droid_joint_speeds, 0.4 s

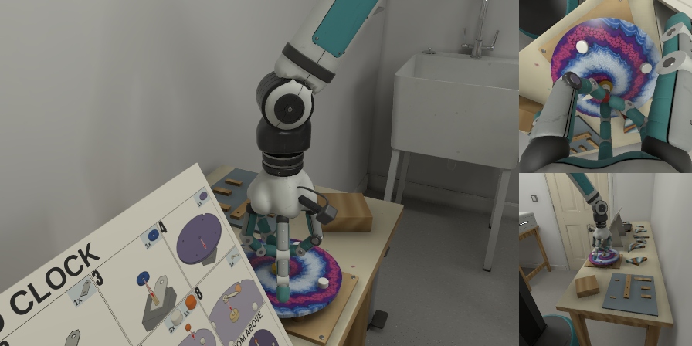R joints -38 48 100 0 32 26, 485 331 73, 0 0 -100, 98 21 0, 10, tips 0 -13 133, 106 -34 135, 8 10 133, -7 10 133, -108 -36 133. Torso joints 835. Base. Camera 192 906 524, 45 -78 -43, -86 -50 1

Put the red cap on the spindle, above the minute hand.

[0.00, 0.02, -0.01, 0.00, -0.01, 0.00, 0.95, 0.000, 0.000, 0.000, 0.000, 0.000, 0.000, 0.000, 0.000, 0.000, 0.000, 0.000, 0.000, 0.000, 0.000, 0.000, 0.000, 0.000, 0.000, 0.000]
